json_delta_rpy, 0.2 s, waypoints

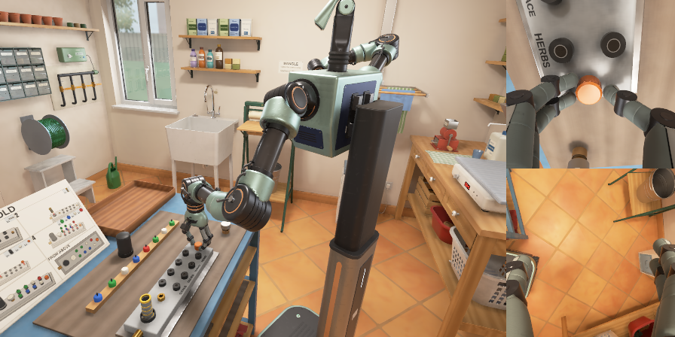R 433 -369 444, 41 -15 -90, 32 -90 29, 126, tips 0 -75 146, 12 74 147, -12 74 147. L 305 400 66, 0 0 -100, 95 31 0, 27, tips 0 22 144, 12 -21 146, -12 -23 147. Base. Camera -431 908 745, 62 -68 -39, -73 -69 3

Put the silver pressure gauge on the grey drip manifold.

{"right": {"position": {"x": 0.1, "y": 0.1, "z": 0.0}}, "left": {"position": {"x": 0.8, "y": -2.9, "z": 19.2}, "rotation": {"roll": 0.4, "pitch": -1.0, "yaw": 1.5}, "grip": 0.28, "thumb": {"thumb_x": 0.0, "thumb_y": 5.0, "thumb_z": 1.0}, "index": {"index_x": 0.0, "index_y": -6.0, "index_z": 0.0}, "middle": {"middle_x": 0.0, "middle_y": -4.0, "middle_z": 0.0}}}
